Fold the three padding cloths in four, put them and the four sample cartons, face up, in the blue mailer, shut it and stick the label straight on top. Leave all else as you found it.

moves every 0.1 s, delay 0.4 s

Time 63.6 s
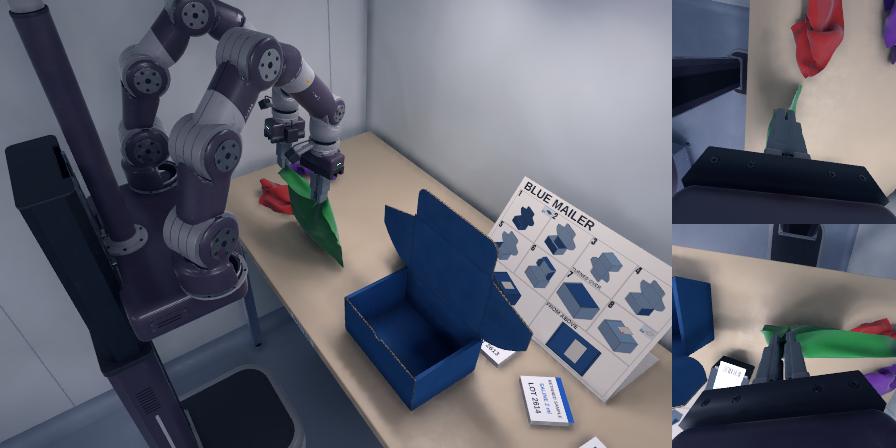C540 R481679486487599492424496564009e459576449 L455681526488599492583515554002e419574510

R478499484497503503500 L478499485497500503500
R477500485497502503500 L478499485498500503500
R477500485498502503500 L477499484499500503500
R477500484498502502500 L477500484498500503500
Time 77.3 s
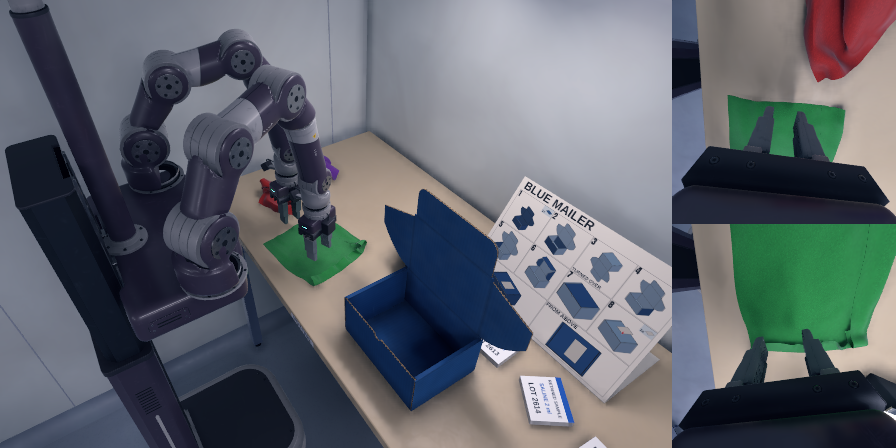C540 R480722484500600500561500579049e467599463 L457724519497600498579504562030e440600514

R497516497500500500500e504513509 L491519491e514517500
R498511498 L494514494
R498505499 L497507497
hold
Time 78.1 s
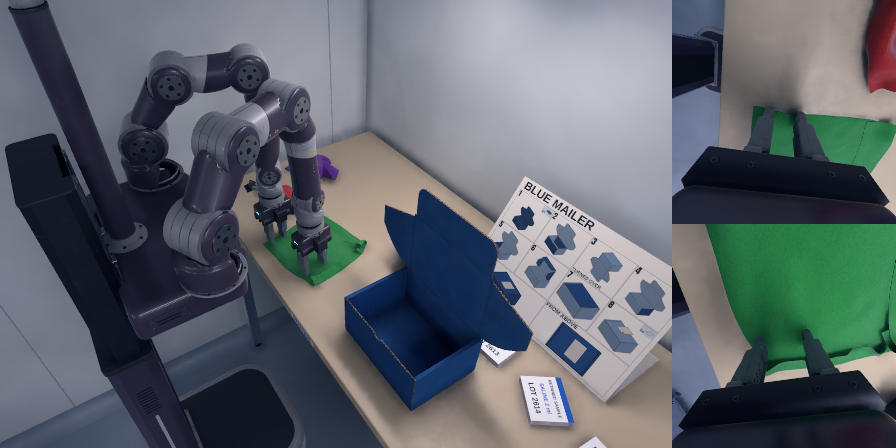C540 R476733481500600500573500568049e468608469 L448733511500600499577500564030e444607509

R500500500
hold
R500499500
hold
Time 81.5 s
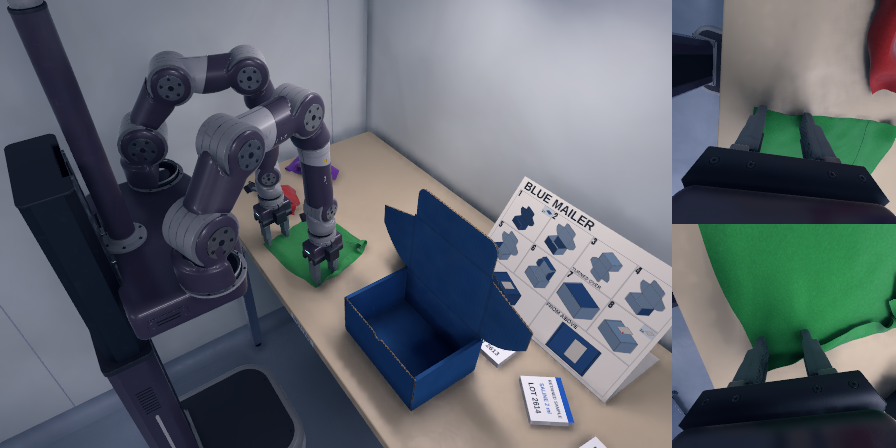C540 R484734474500600500573500568046e475608463 L448734511501600500577500564048e444607509

R510499489 L499502499
R510499489
R510498490
R508495492 L499501500
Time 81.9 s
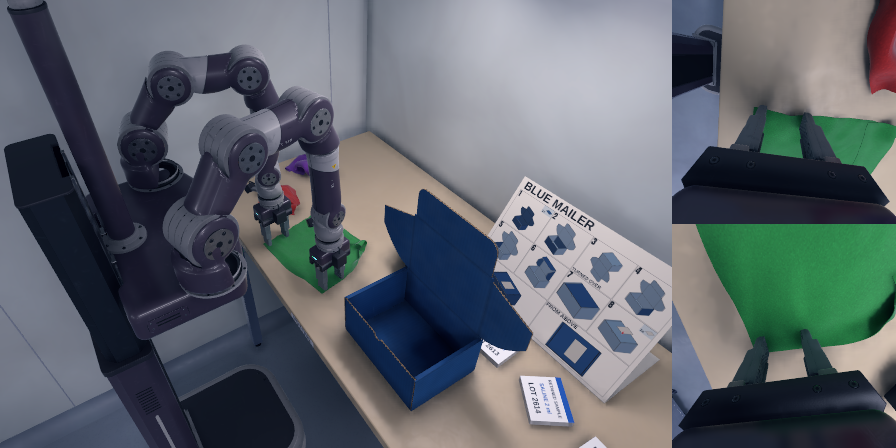C540 R488734469500600500573500568046e480608459 L448734511501600500577500564048e444607509

R504492494
R500489497
R497486501 L499502500
R494487505
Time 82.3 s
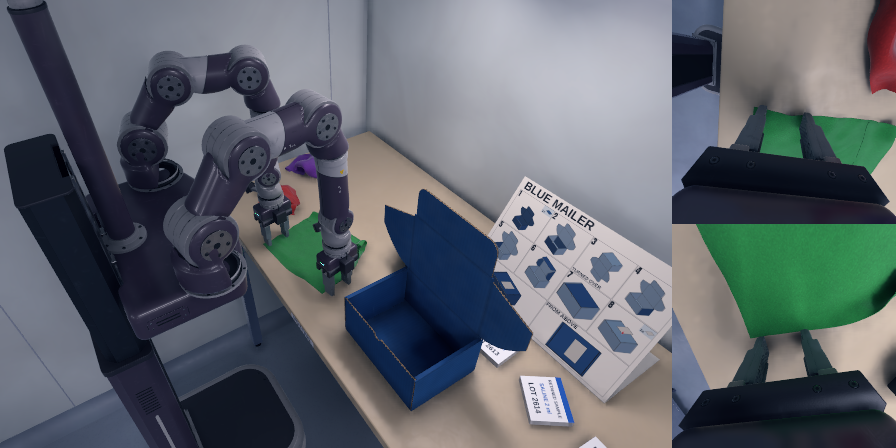C540 R493734464500600500573500568046e483608455 L448734510501600500577499564048e444607509

R491490508
R489494509
R489496510
R491497508
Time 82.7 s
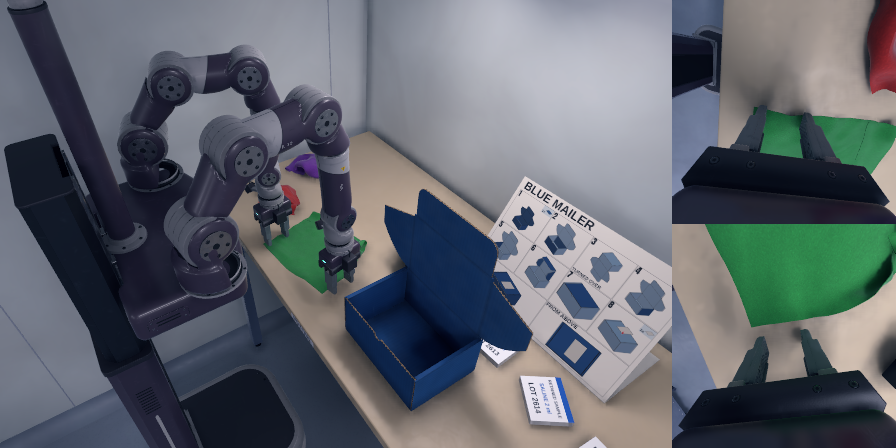C540 R494729462500600500573500568046e483604453 L448734510501600500577500564048e444607509

R494498506
R496499503 L499501499
hold
L499502500
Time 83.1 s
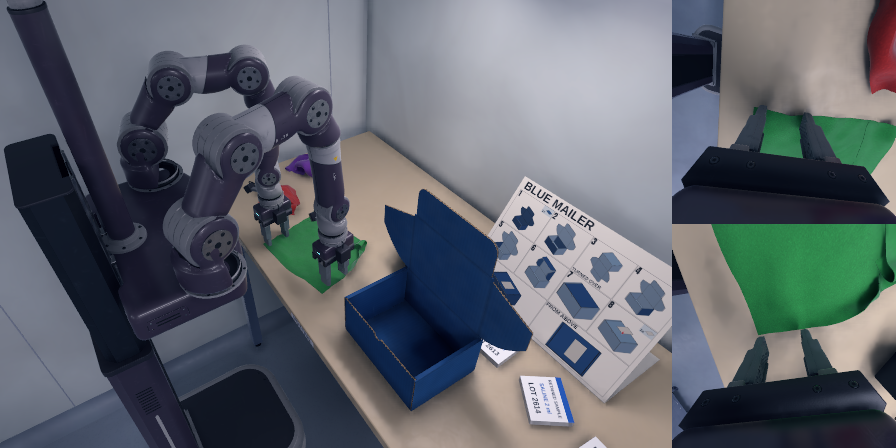C540 R490726466500600500573500568046e478601456 L448734510501600500577500564048e444607509

hold
R499500499
R499503499 L499501500
R499507500
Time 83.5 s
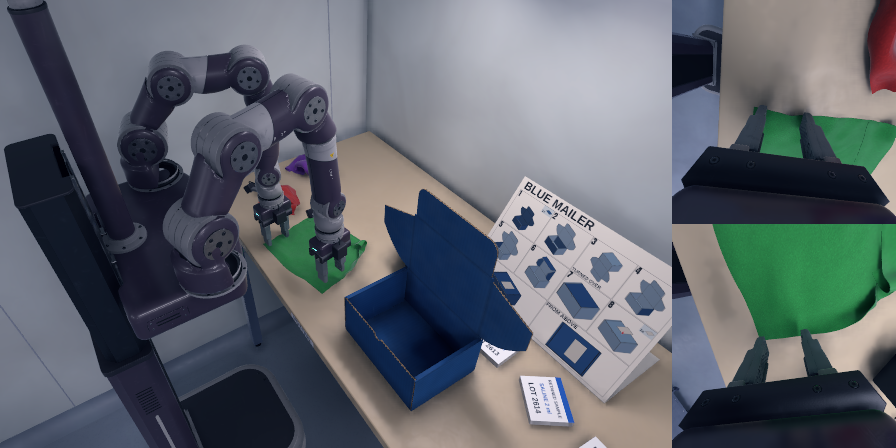C540 R489726468500600500573500568046e477601457 L448734510501600500577500564048e444607509

R498512500
R497515499 L499502500
R497513499
R499508499
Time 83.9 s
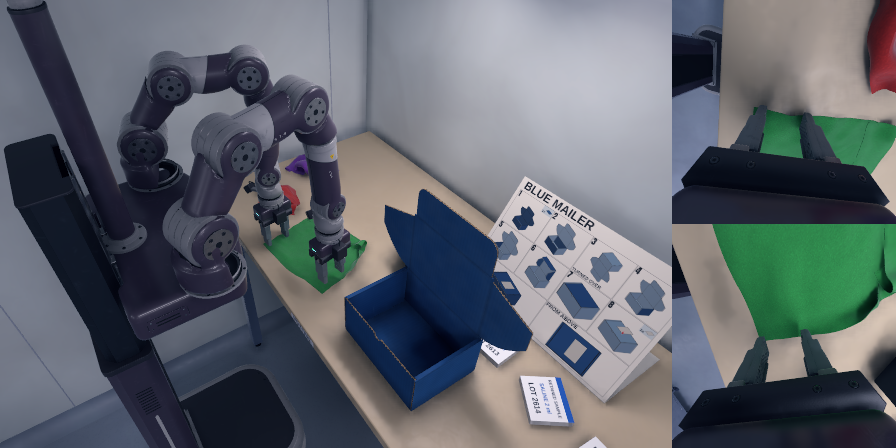C540 R488727468500600500573500568046e477601457 L448734510501600500577500564048e444607509

R499504499
L499501500
R499499500
R499499500500501500500
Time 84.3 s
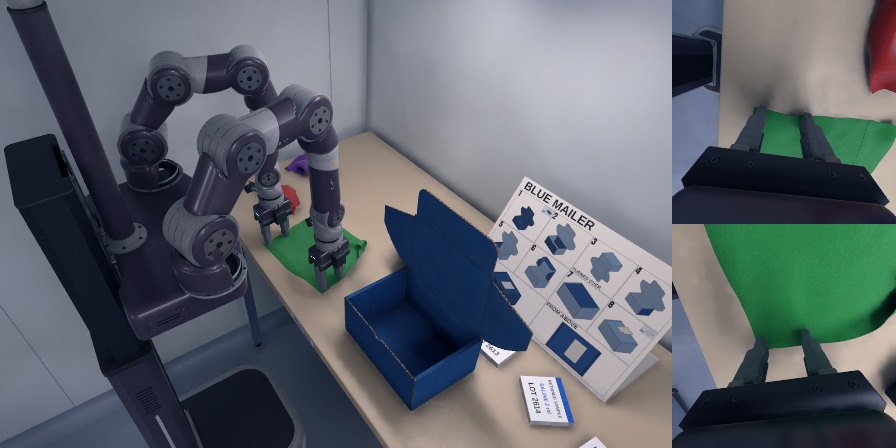C540 R488732468500600500573500568046e479607459 L448734510501600500577499564048e444607509

L499502499
hold
hold
R500500500 L499501500
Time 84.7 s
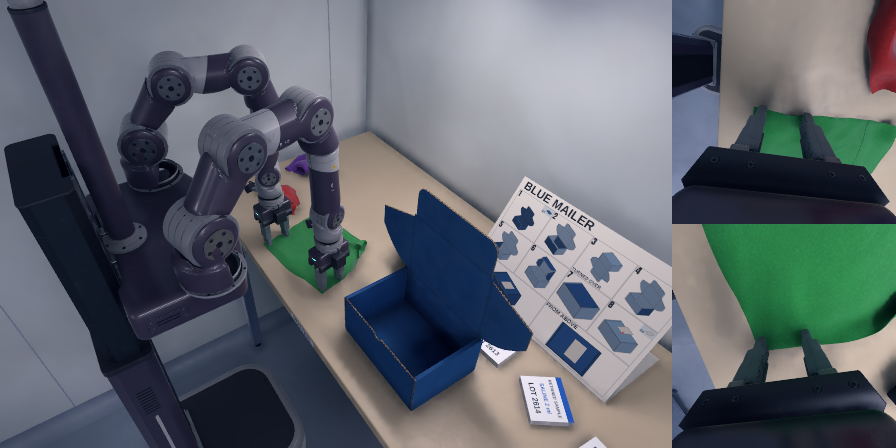C540 R488733468500600500573500568046e479608459 L448734511501600500577500564048e444607509

R500501500
R499502499
R499502499 L499502500
R499502500
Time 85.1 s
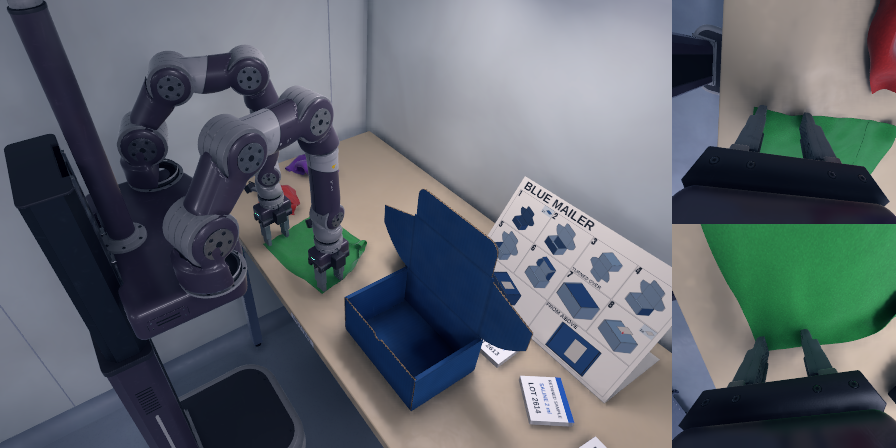C540 R488733468500600500574500568046e479608459 L448734510501600500577499564048e444607509

hold
hold
R499502499500500500497 L499502500500500501497
hold
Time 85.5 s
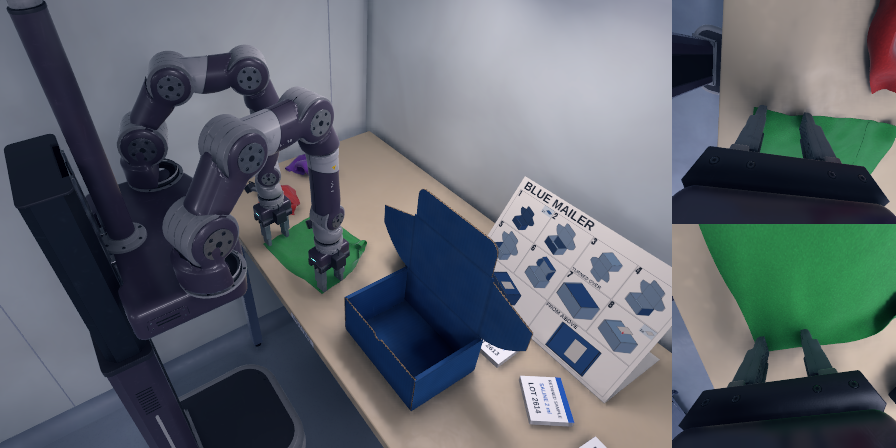C540 R488734468500600500574500568046e479608460 L448734510501600500577499564048e444607509

L498501499500500500497
R499502499500500501508
R499501499500500500508 L499502499500500501497
hold
R499502499500500500497 L499501500500500500497
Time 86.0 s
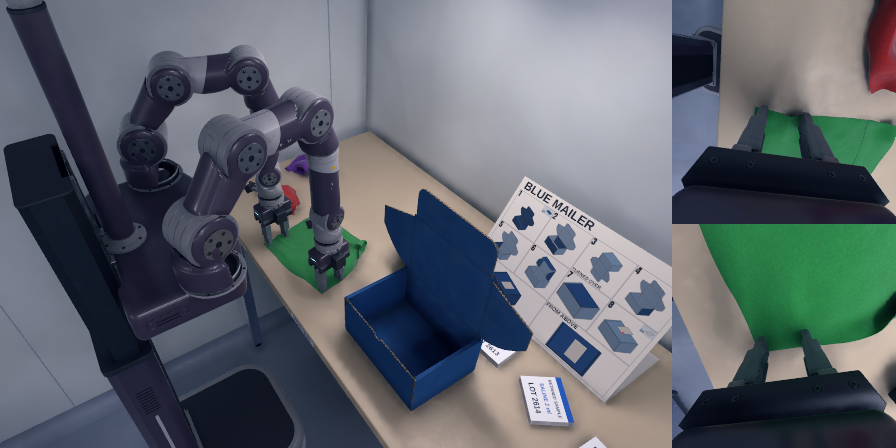C540 R488734468500600500574500568046e479608460 L448734511500600500577500564045e444607509

hold
R499502500500500500497 L499501499499500500497
R499501500 L499502499
R499501499500500500497 L499502500500500500497
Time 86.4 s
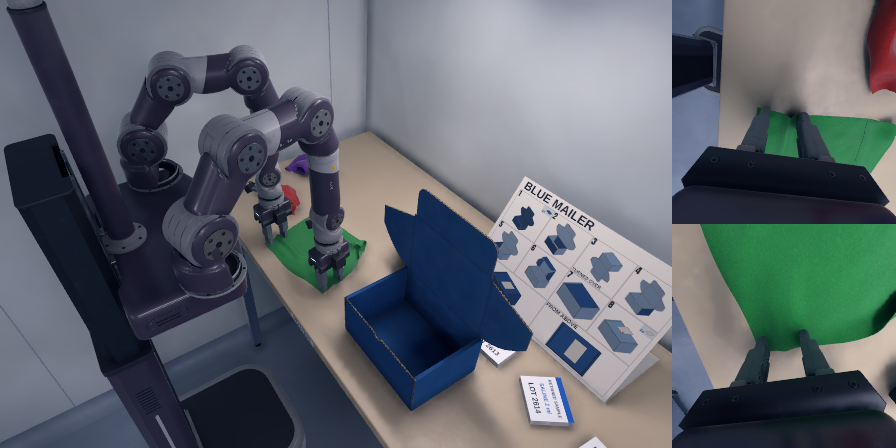C540 R488734468500600500574500567043e479608459 L448734510500600500577500564039e444607509

R499502499
R499502499500500500497 L499501499500500501497
hold
R499501499500500500497 L499501500500500500497
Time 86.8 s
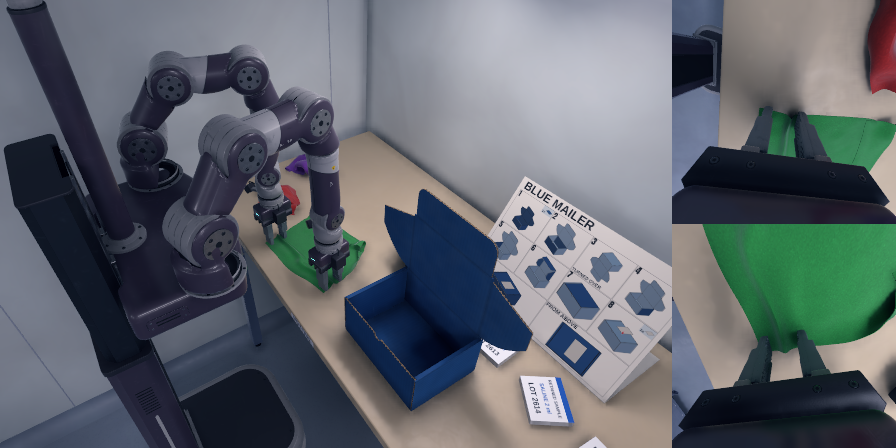C540 R488734468500600500574500567037e479608459 L448734510501600500577500564033e444607510

L499502500
R499502499500500500497 L499502499500500500497
hold
R499502499500500500497 L499501500500500501497
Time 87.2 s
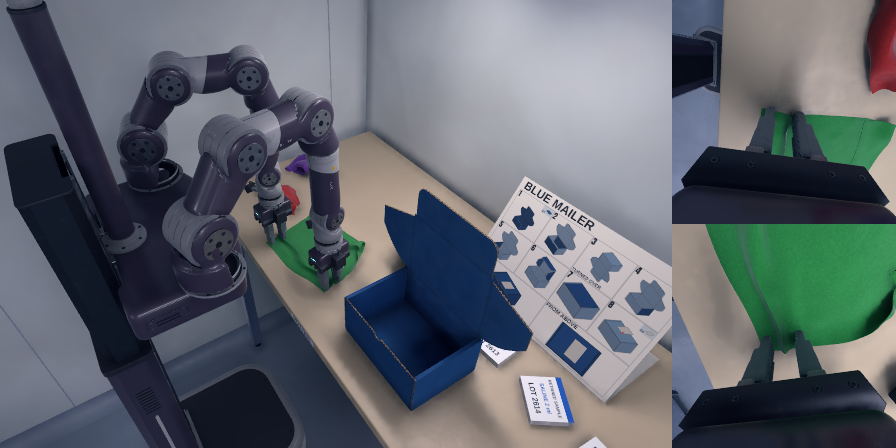C540 R488734468500600500574500567032e479608459 L448734510500600500577500564027e444607509

hold
R499501499500500500497 L499502499500500500497
hold
R499502500500500500497 L498501499500500500497
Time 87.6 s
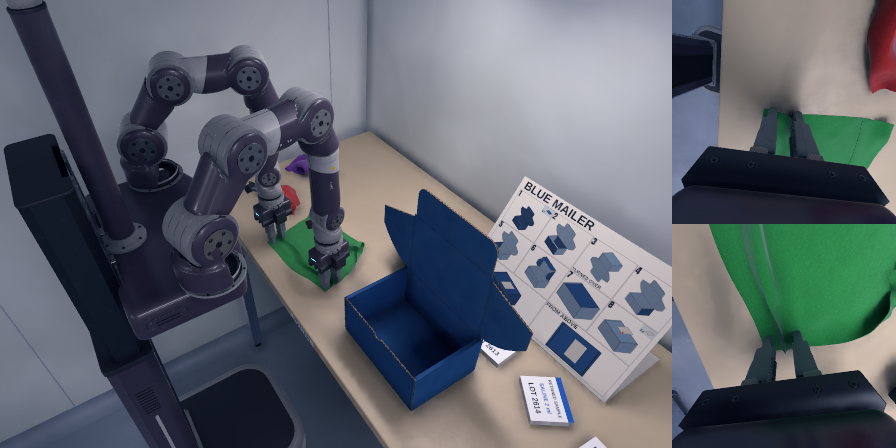C540 R488734468500600500574500568026e479608459 L448734510501600500577499563021e444607509

hold
R499502499500500500497 L499502499500500500497
hold
R499501499500500500497 L499502500500500500497
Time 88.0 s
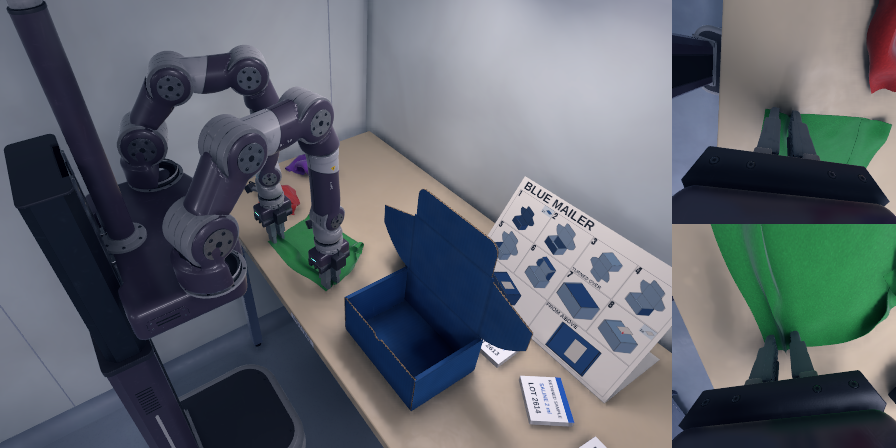C540 R488734468500600500574500568020e479608459 L448734511501600500577500564016e444607509

L499501500
R499502499500500500497 L499501499500500501497
L499502499
R499502499500500500497
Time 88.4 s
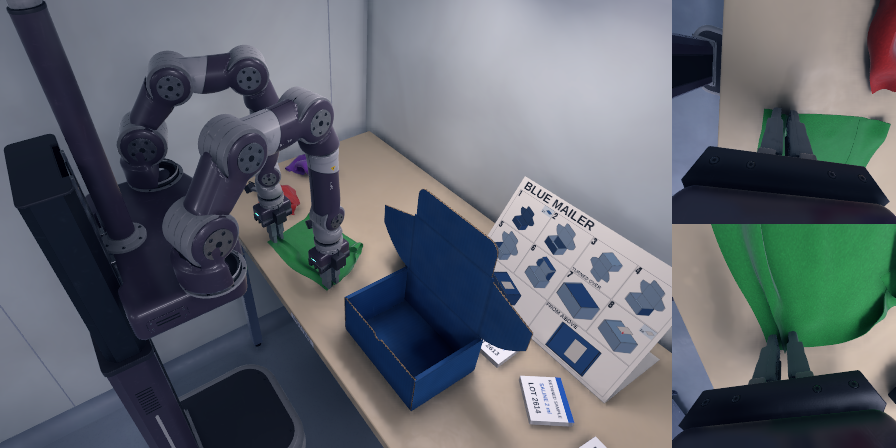C540 R488734468500600500574500568015e479608459 L448734510501600500577499564011e444607509

hold
R499501500500500501497
L499501500500500500508
R499502499500500500500
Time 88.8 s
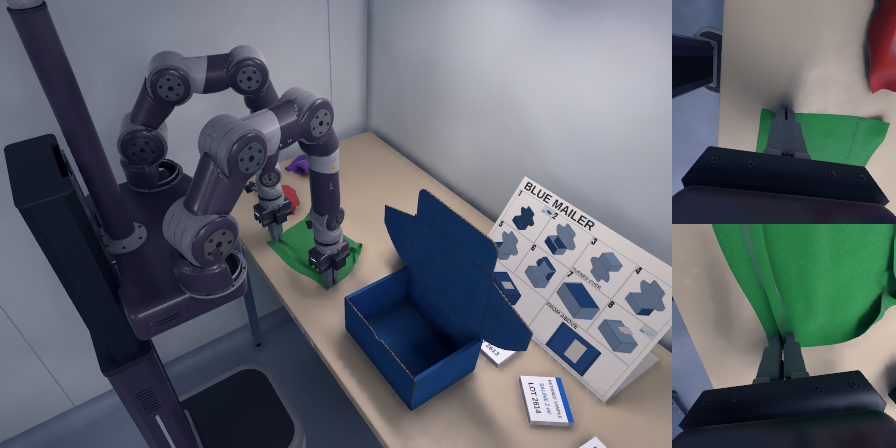C540 R488734468500600501574499568009e479608459 L448734510500600500577500564002e444607509

R499502499500500500508 L499502499
hold
hold
R499501499
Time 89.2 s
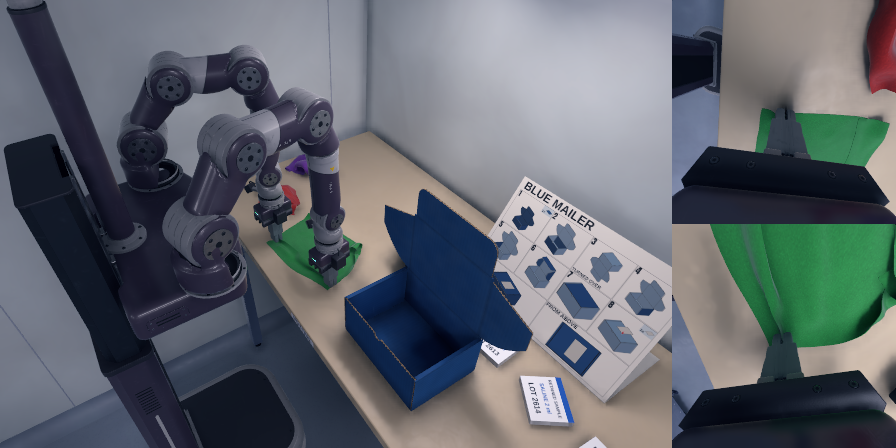C540 R488734468500600500574500568002e479608459 L448734511500600500577500564002e444607509

L499501499
hold
hold
R499502499500500500504 L499501500500500500504
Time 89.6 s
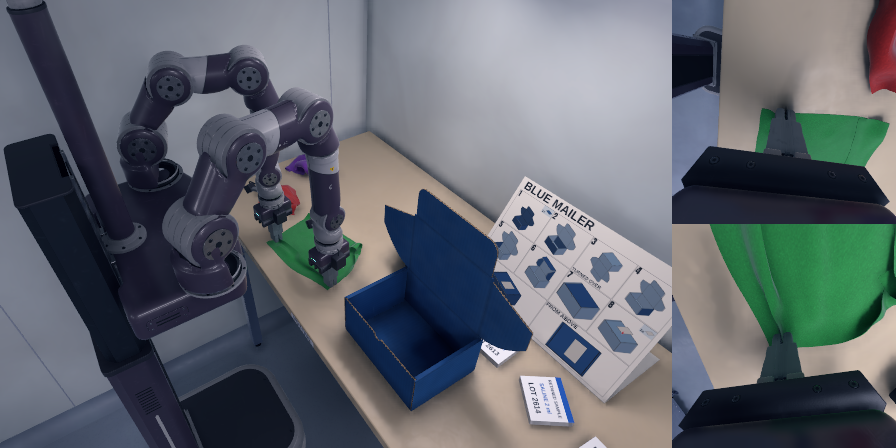C540 R488734468500600500574500567002e479608459 L448734510500600500577500564002e444607509

hold
L499501499
hold
hold
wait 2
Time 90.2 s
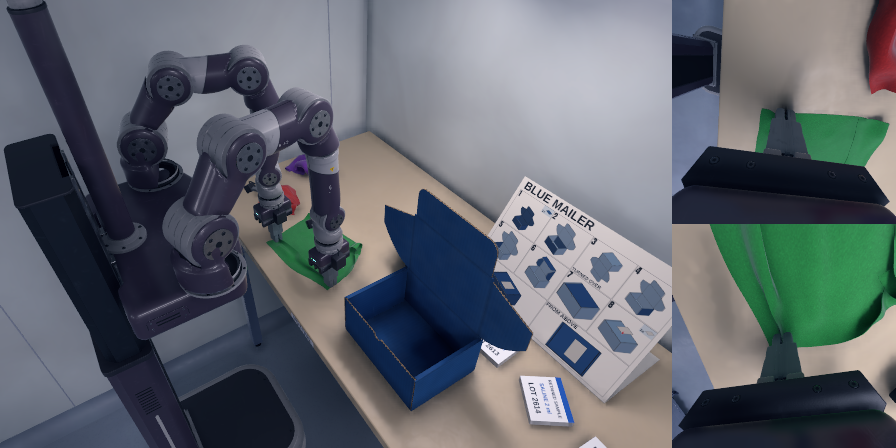C540 R488734468500600501574500567002e479608459 L448734511500600500577500564002e444607509

hold
R499496500 L500495501
R499489500 L501489502
R499480500500501500500 L503481503500501500500
R498474500499502500500 L504474504500502500500
R498472500499503500500 L503472505500502500500
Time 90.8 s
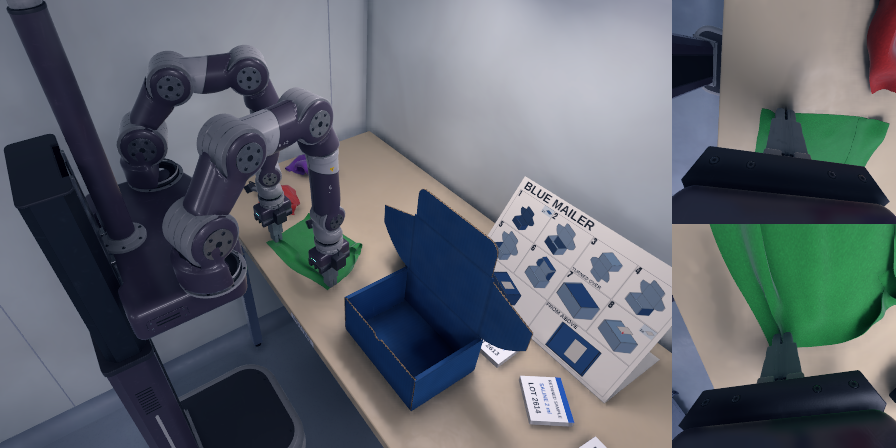C540 R488734468500600500574500567002e479608459 L448734511500600500577500564002e444607509

R498472500 L502473504499502500500
R499472501500502500500 L502473504
R499472502500503500500 L501472503500502501500
R497472501499503501500 L499472502499502502500
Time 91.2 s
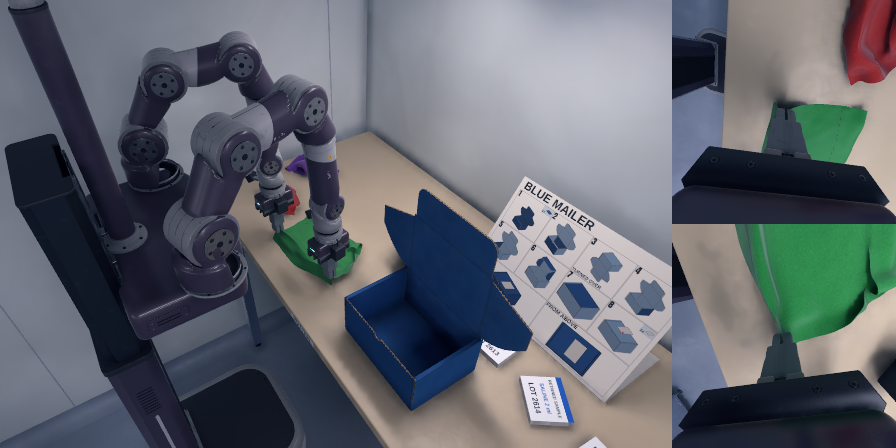C540 R487725468500600500575500566002e477601457 L450725512500600500578500562002e440600509

R496472500498502502500 L497472502498502503500
R495472501497502503500 L496472502498502503500
R494472501497503503500 L496472502498501503500
R493473500498503503500 L496472502498501503500
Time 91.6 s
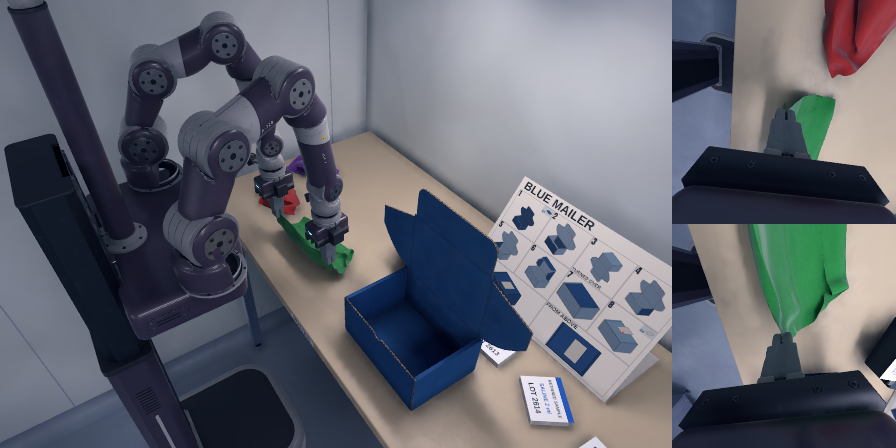C540 R487714469500600500577500563002e472591452 L451714514500600499580500560002e434589509

R493473499498502503500 L496473502498502503500
R492473498497502503500 L495473501498502503500
R490473497497503504500 L495473501498502504500
R488473496497503504500 L495474500497502505500
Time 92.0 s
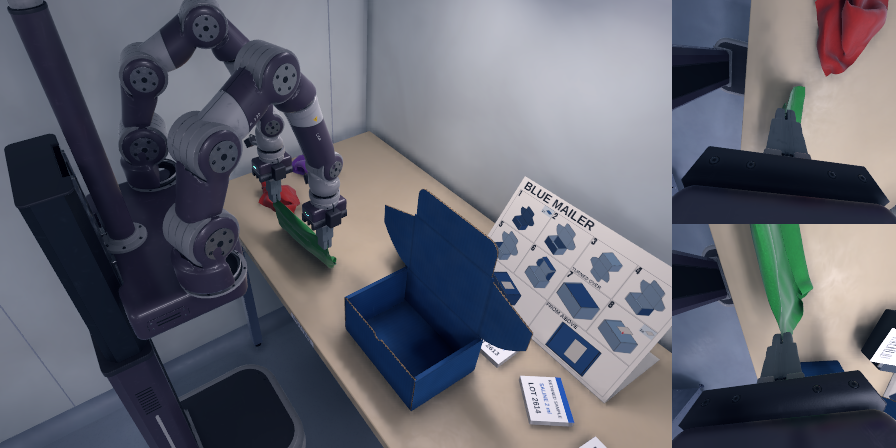C540 R485700469496600497580505560002e466582448 L449700515496600496581505558002e426580507

R486475493497503505500 L494476498497502505500
R483480489496502505500 L488480493497501505500
R479485486496501505500 L482485488497501505500
R476489484496500505500 L478489485496500505500
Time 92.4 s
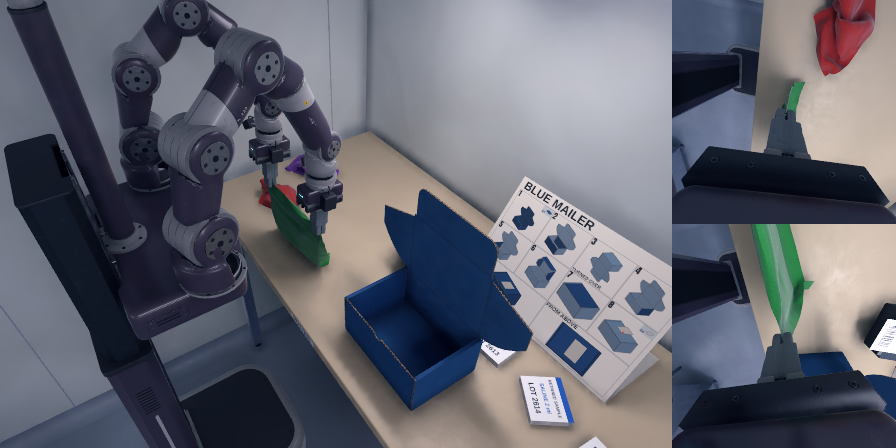C540 R481688468491599494582511556002e460575443 L447688516491599493583511555002e418573506

R476492483497500505500 L476491483496500505500
R476495483497500506500 L475494483497500505500
R475498483496500506500 L475498483497500505500
R476503483496500505500e497500498 L476503484496500506500e503495500
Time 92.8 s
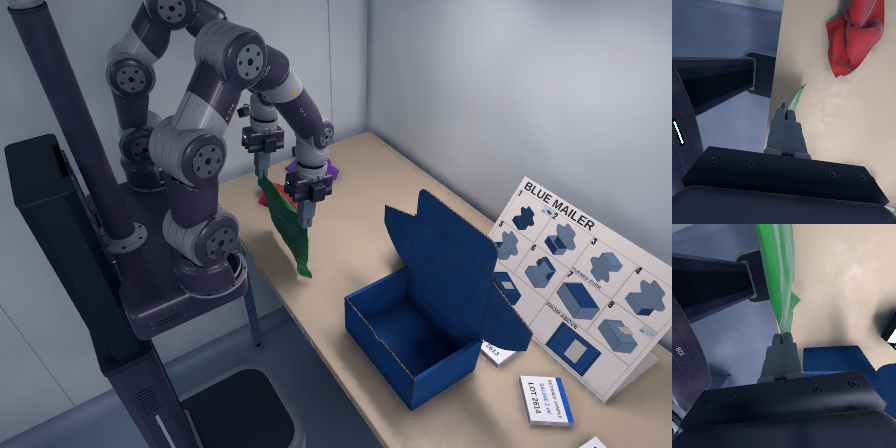C540 R473680464485598489582519554002e455570437 L442680513484598489583519553002e412569504

R477508484496500505500 L477508485496500506500e509498502
R480513486496500506500e501503503 L480513486496500505500e512504503
R483518488496500506500e509509514 L483518488496500506500e506504502
R490522493497500506500e508505511 L490522492496500505500e525515509
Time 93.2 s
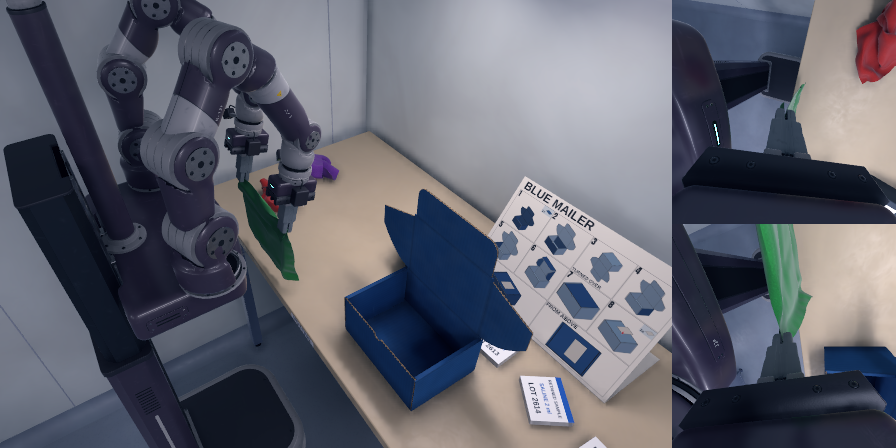C540 R462678456477596485580528553002e451568433 L431678505477596485581528552002e407567501

R496525497497500505500e520518524 L496525497496500505500e521508508
R500527500497501504500 L499527500497500504500e532521514
R500528500497500504500e521523525 L500528501498500504500
R500528500498500503500 L500527500498500503500e529525513
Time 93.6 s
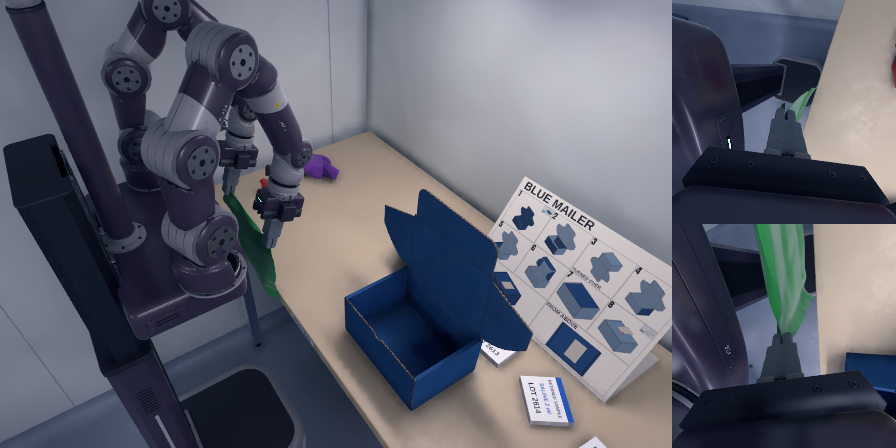C540 R454685451469593479578537551002e452570437 L422685500469593479578537550002e411569502

R500527499499500503500 L500526499498500502500e527524512
R500526500499500502500 L500526500499500502500
R501526500499500502500 L501526501499500502500
R501520501499500501500 L501520501499500501500
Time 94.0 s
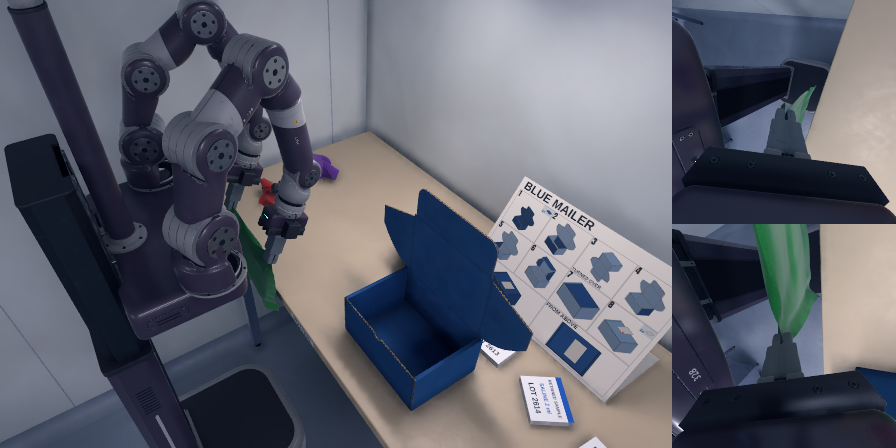C540 R454696451463590475575544549002e462579448 L422696500463589476575545548002e425578507

R501514500499500501500 L501514500499500501500
R500507500 L500507500
hold
L499499499
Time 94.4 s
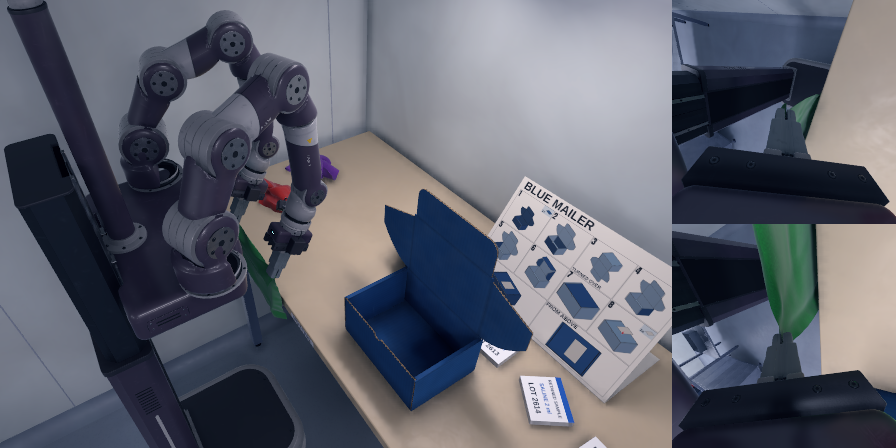C540 R454709451459587473573550548002e469591456 L423709500458587473573550547002e436590512

hold
hold
hold
R500504500 L500504500
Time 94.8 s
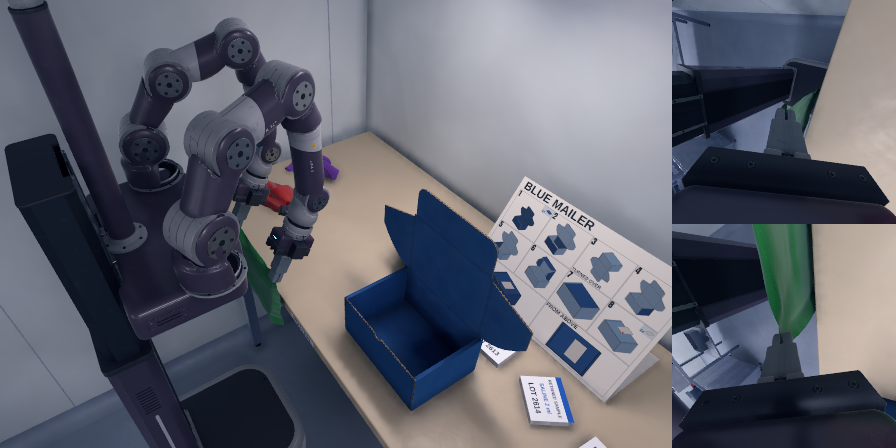C540 R455712452458586472572550547002e471595458 L423712501458586472573551546002e439594513

R501508500 L501509501
R503513502501501500500 L503513502
R505516503 L505516503
R508517504 L507517505501499499500
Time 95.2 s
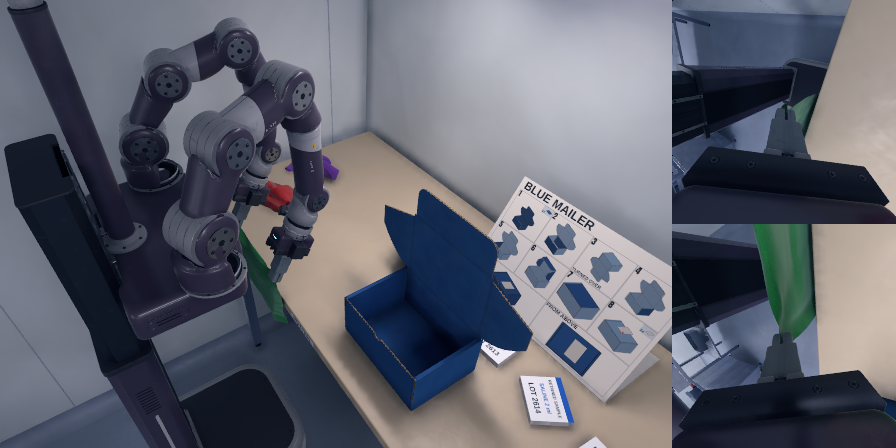C540 R455712452458586472572550547002e471595458 L423712500458586473573550546002e439594513

R509516505 L509515506
R510513507501501499500 L511513507501500499500
R512510509501501498500 L512511509
R514509509501500498500 L514509510501500498500
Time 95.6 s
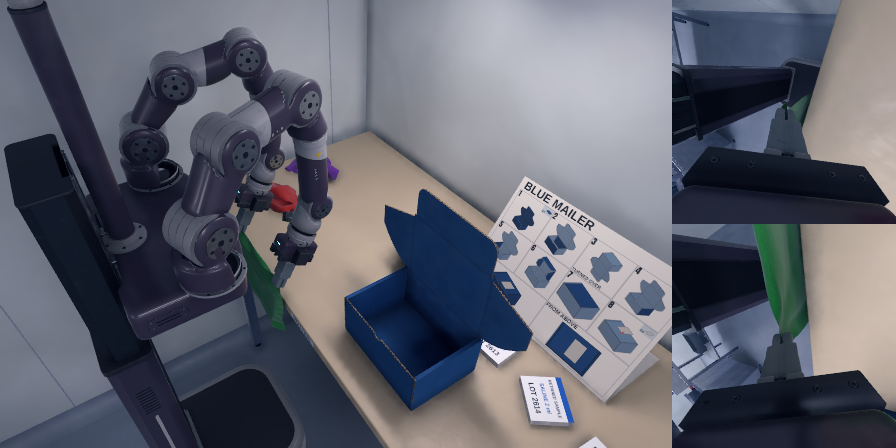C540 R457719453458586473572550547002e474600460 L425719502457586472572551547002e442600515

R515507510 L515507510
R516505511501500498500 L515505510501500499500
R516504511 L516504510502500498500
R516502511502500498500 L516502511502500498500
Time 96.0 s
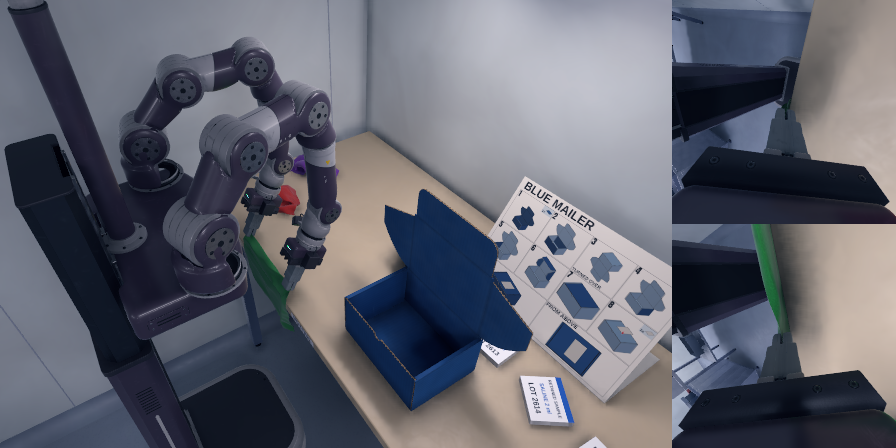C540 R462725456459587474574549547002e478606462 L431725505458587473573550547002e445606517

R516500511502500497500 L516500511502500497500
R516499510502500497500 L516499511502500497500
R516499511502500497500 L516499511502500497500
R516499511502500497500 L516499511502500497500
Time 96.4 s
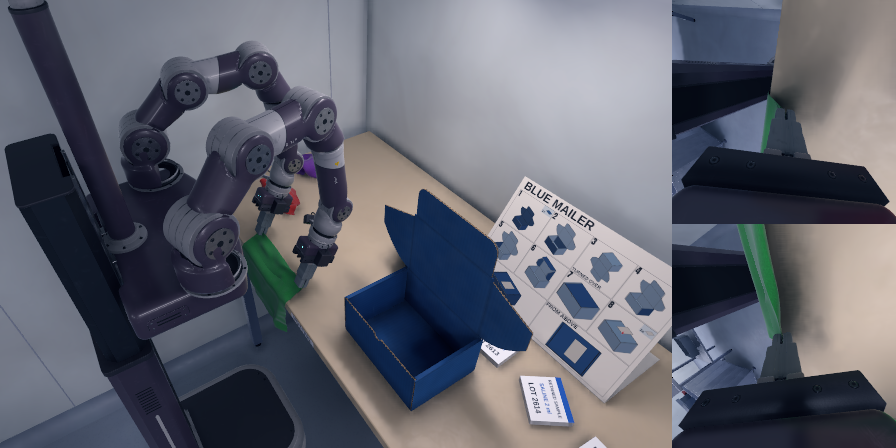C540 R470727461460588475574547547002e480609463 L438727510461588474574547548002e447609519

R517499511502500497500 L517499511502500497500
R517498511502500497500 L517499511502500497500
R516498511502500497500 L516498511502500497500
R516499511502500496500 L516498511503500496500
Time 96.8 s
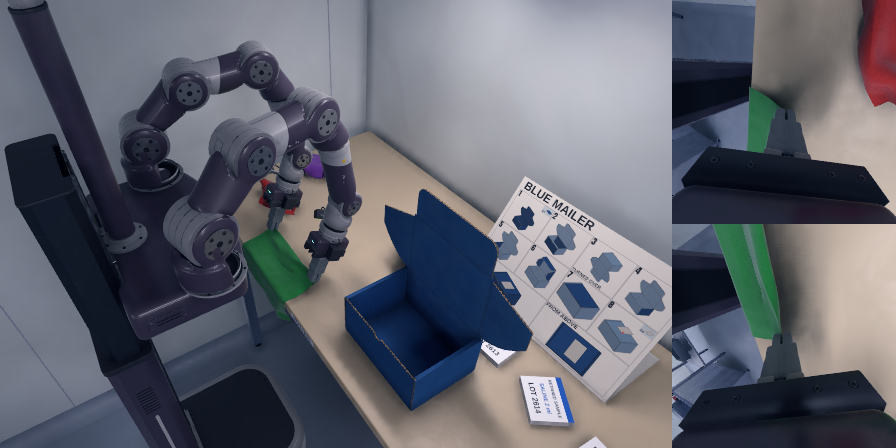C540 R477727466464591477576542549002e482610463 L446727515464591477576542549002e447609520

R517498511503500496500 L516498511503500496500
R517497512503500495500 L517498512503500496500
R516497511503500495500 L517497512503500496500
R516497511503500495500 L517496511503500495500
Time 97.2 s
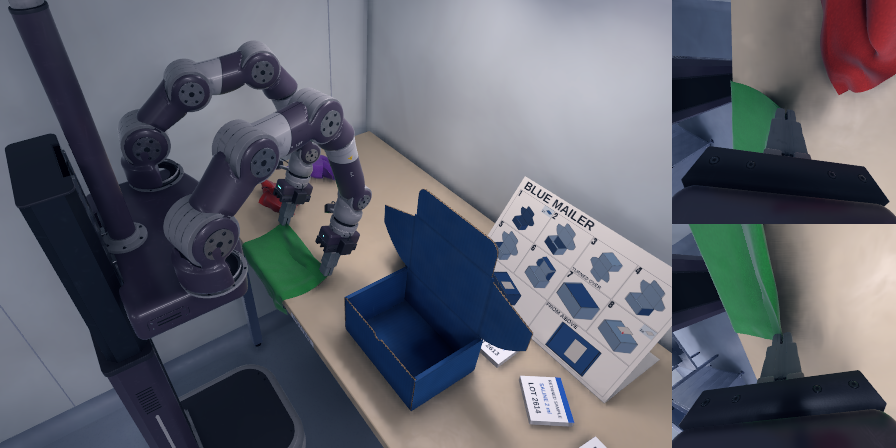C540 R485727471468593480578538550002e483610462 L453727520468593479578538551002e447609521

R517496511503500495500 L517496511504500495500
R517495511503500496500 L516496511504500495500
R516495511503500496500 L516496510503500495500
R513496509503500496500 L513496509502500496500
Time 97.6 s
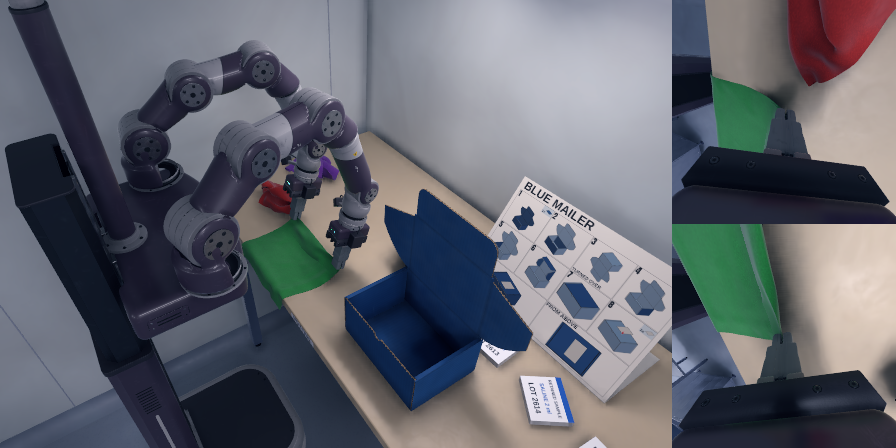C540 R493726476474595484580530551002e484610462 L461726525474595483580531552002e448609522

R509497506502500497500 L508497506502500498500
R504498503 L504498503
hold
hold
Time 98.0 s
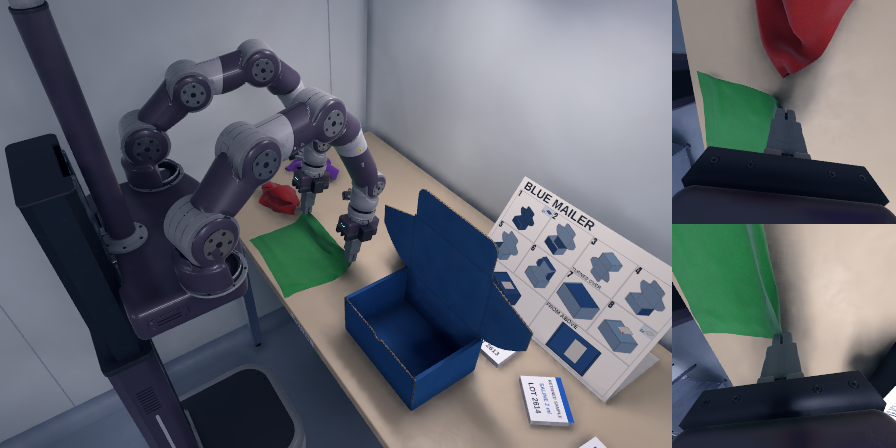C540 R501724481480597488582523552002e485610462 L469724530481597487582523553002e447609522

hold
hold
hold
R499499499
hold
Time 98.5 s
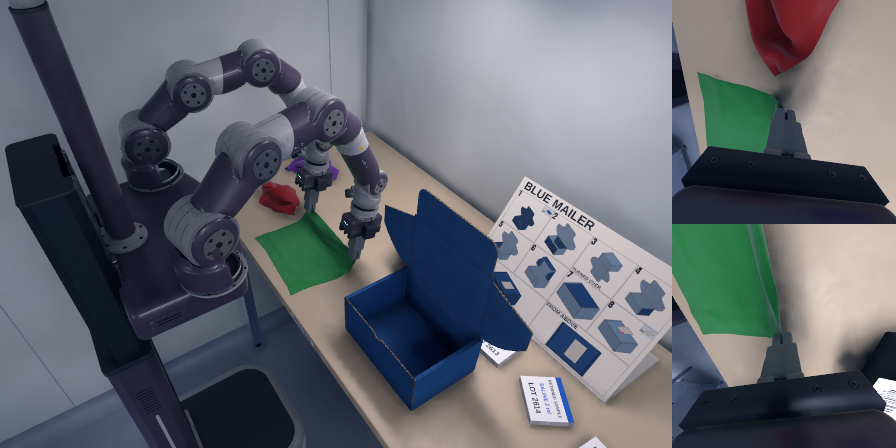C540 R503724482482598489583521552002e485610462 L471724532482598489582521554002e447609522

hold
R496497498501500498500 L497497498501501498500
R493495496502500497500 L494495496501501497500
R490494494502500497500 L491493495502500497500
R488493493503500496500 L489492494503500496500
R487493493503500496500 L488493493503501496500
R487495492503500496500 L488495492503501496500
R487496492503500496500 L487497492503501496500
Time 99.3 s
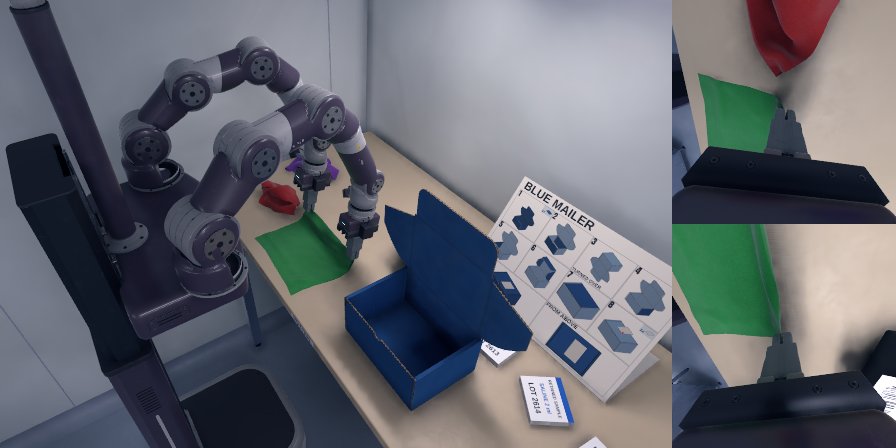C540 R501723481485598490583518553002e484607461 L470723531484598490583519553002e446607522

R486497492503501496500 L487497493503501495500
R486498492503501495500 L487498493503501495500
R486499492503500495500 L487498493502501496500
R486499492502500497500 L487499493502501497500
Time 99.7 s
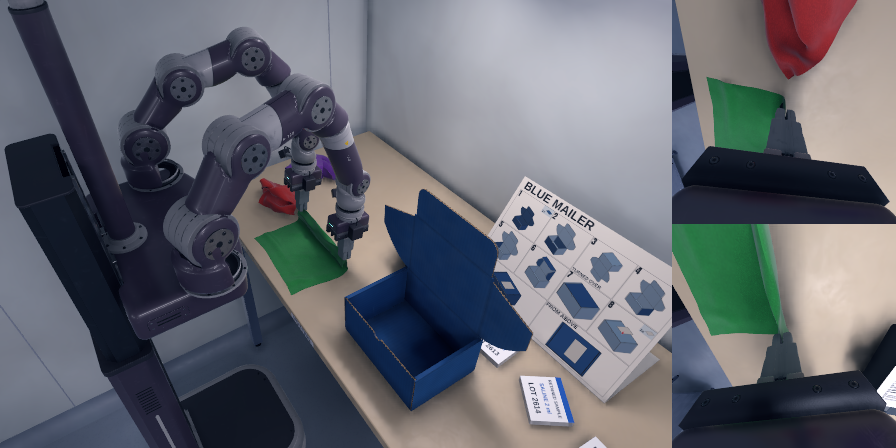C540 R496720479491599495584511553002e479601460 L465720528491599494584511553002e443601519

R486500492501501498500 L487500493502500498500
R486503492 L487503493501500499500
R486505492 L487505492500501500500
R487506492500501500500 L488506493
